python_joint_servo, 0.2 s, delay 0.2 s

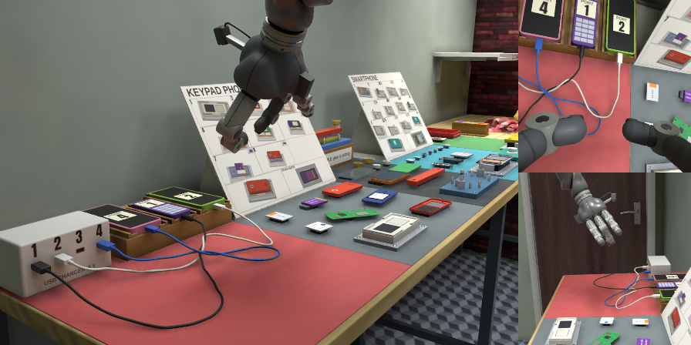R joints 45 50 63 131 87 -67 17, 590 3 1029, 51 -24 -83, 3 -95 30, 31, tips 0 -28 158, 30 124 157, 0 26 160, -30 125 157. Torso joints 895. Camera 52 652 1161, 61 -76 -22, -78 -62 1
arm.servo_j([0.780, 0.872, 1.102, 2.286, 1.523, -1.174, 0.292])
arm.gripper.move(0.031)
arm.move_thumb(0.000, -0.028, 0.158)
arm.move_index(0.030, 0.124, 0.157)
arm.move_middle(0.000, 0.026, 0.160)
arm.move_ring(-0.030, 0.125, 0.157)
torso.move(0.895)

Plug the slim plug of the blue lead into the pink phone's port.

finish()
